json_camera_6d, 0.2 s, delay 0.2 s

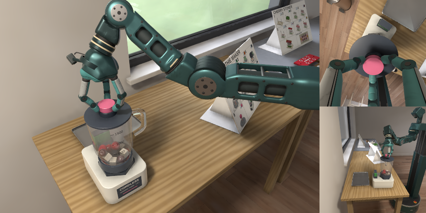R -150 -7 701, 2 82 57, 83 -33 45, 41, tips 0 -27 152, 26 15 151, -26 15 151. Base. Camera 742, -2 -81 -59
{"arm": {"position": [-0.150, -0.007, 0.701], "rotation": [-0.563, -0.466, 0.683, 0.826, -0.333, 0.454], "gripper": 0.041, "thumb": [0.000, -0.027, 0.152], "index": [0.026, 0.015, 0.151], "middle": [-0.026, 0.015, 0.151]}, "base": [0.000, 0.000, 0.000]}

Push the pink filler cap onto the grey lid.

{"arm": {"position": [-0.150, -0.009, 0.699], "rotation": [-0.563, -0.465, 0.683, 0.826, -0.331, 0.456], "gripper": 0.028, "thumb": [0.000, -0.027, 0.151], "index": [0.025, 0.015, 0.151], "middle": [-0.025, 0.015, 0.152]}, "base": [0.000, 0.000, 0.000]}
